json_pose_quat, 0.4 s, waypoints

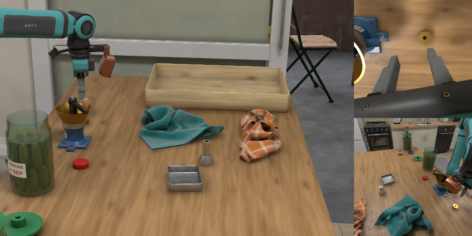R 264 367 123, 0 1 -100, -43 90 1, 44. Camera 1017 -1317 767, -23 90 -37, 97 25 1
{"arm": {"position": [0.264, 0.367, 0.123], "rotation": [0.001, 0.219, -0.976, -0.003], "gripper": 0.044}}

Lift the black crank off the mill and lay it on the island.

{"arm": {"position": [0.285, 0.269, 0.203], "rotation": [0.000, -0.220, -0.976, 0.000]}}
